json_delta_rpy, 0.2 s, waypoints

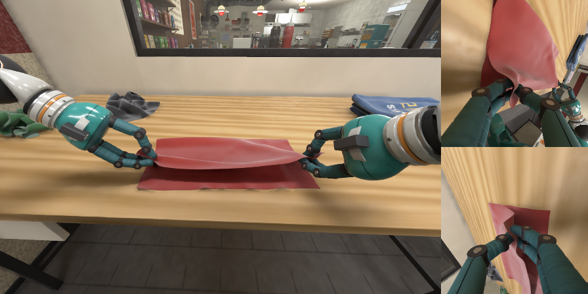R 440 -189 862, 67 16 -72, -74 6 -67, 0, tips 0 -6 145, 12 1 146, -12 3 147. L 451 160 859, 10 -72 -69, 25 -65 71, 0, tips 0 6 146, 12 -5 148, -12 -5 148. Base. Head 0 35. Camera 196 0 1061, 82 0 -57, 0 -100 0

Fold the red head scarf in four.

{"right": {"position": {"x": -8.5, "y": -0.9, "z": -10.6}, "rotation": {"roll": -1.1, "pitch": -0.8, "yaw": -0.3}, "thumb": {"thumb_x": 0.0, "thumb_y": 8.7, "thumb_z": -3.9}, "index": {"index_x": 0.0, "index_y": -6.6, "index_z": -2.7}, "middle": {"middle_x": 0.0, "middle_y": -7.7, "middle_z": -3.5}}, "left": {"position": {"x": -8.3, "y": 0.2, "z": -10.1}, "rotation": {"roll": 1.1, "pitch": -3.0, "yaw": -4.5}, "thumb": {"thumb_x": 0.0, "thumb_y": -9.7, "thumb_z": -4.3}, "index": {"index_x": 0.0, "index_y": 8.9, "index_z": -4.1}, "middle": {"middle_x": 0.0, "middle_y": 9.9, "middle_z": -4.4}}, "head": {"pan": -0.1, "tilt": -0.1}}
